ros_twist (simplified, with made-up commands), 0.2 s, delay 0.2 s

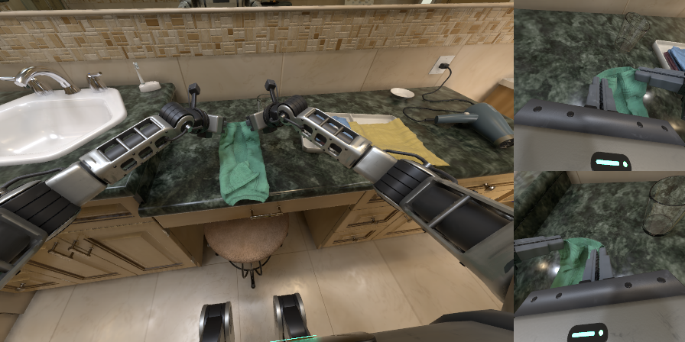R 664 -43 84, 68 47 -56, 54 -84 -5, 4. L 662 56 85, 72 -41 -56, -46 -89 6, 3. Base. Head -6 48. Camera 118 -8 432, 67 -7 -74, -10 -99 0

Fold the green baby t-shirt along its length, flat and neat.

right_twist: {linear: {x: -0.003, y: -0.001, z: 0.002}, angular: {x: 0.02, y: 0.00, z: 0.00}}
right_gripper: {position: 0.006}
left_twist: {linear: {x: -0.004, y: 0.003, z: 0.003}, angular: {x: 0.00, y: 0.00, z: 0.00}}
left_gripper: {position: 0.006}
cmd_vel: {linear: {x: 0.000, y: 0.000}, angular: {z: 0.00}}
head: {pan: 0.00, tilt: 0.00}
